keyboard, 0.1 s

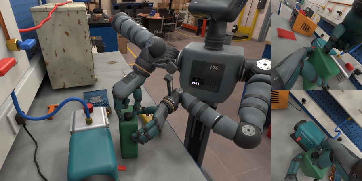R -27 330 439, 0 100 0, -88 0 -48, 13, tips 16 28 124, 15 67 125, 7 43 74, -10 40 66, -21 39 60. L -13 393 470, -95 30 -7, -7 1 100, 96, tips 17 13 122, 23 -113 120, 6 -109 125, -11 -109 121, -28 -103 103. Camera 506, 0 48 87, 100 1 0

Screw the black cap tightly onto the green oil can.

R> x13 thumb 0 8 -2 index 1 -11 -2 middle 0 0 -1 little 0 0 -1 L> x3
